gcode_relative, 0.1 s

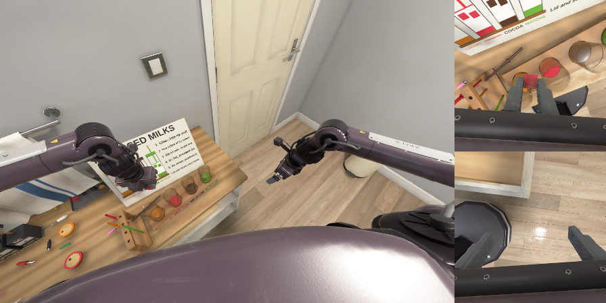R 388 -276 166, 20 16 -97, 64 -77 0, 110. L 403 241 191, 7 2 -100, -4 -100 -2, 19. Base. Camera 126 -13 746, 57 -10 -82, -18 -98 0

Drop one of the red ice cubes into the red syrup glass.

T2 G91 G1 X-4.4 Y-15.6 Z-9.9 A-0.3 B1.2 C-1.0 S16.6
